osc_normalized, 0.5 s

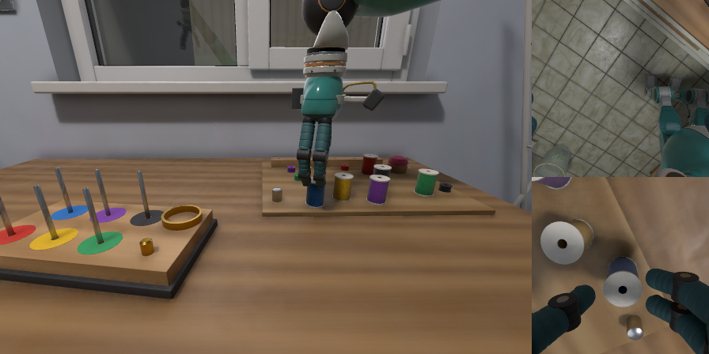R 434 -331 68, 0 -1 -100, -54 84 -1, 38, tips 0 -28 145, 12 27 147, -12 27 147. L 369 379 480, 0 0 -100, 0 -100 0, 126, tips 0 75 145, 12 -74 147, -12 -74 147. Base. Head -34 20. Camera 173 -52 194, 78 -53 -34, -56 -83 0

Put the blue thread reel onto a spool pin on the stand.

[-0.002, 0.004, -0.087, 0.000, 0.000, 0.000, 0.42, 0.000, 0.011, -0.001, 0.000, -0.015, -0.001, 0.000, -0.012, -0.001, 0.000, 0.000, 0.000, 0.000, 0.000, 0.000, -1.00, 0.000, 0.000, 0.000, 0.000, 0.000, 0.000, 0.000, 0.000, 0.000, 0.000, 0.000, 0.000, 0.000, 0.000]
